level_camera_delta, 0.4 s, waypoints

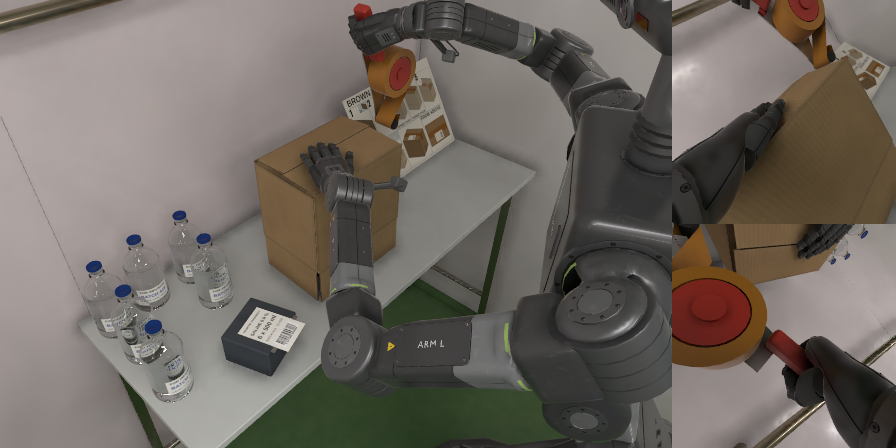R 43 419 1163, -39 -2 92, -77 56 -32, 0, tips -3 46 118, 20 36 86, 6 36 71, -9 31 68, -19 30 77. L -15 695 951, -11 88 46, 21 47 -85, 29, tips 56 -104 74, 27 -143 97, 4 -152 103, -17 -145 98, -40 -123 85. Base. Camera 1705, -1 64 77, 100 2 0

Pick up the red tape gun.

R500500500500500499500t504513496i499496495m499500497r500501495l503497491 L500503498498500499497t500500500i499502502m499501502r500501501l500500501 B500500500
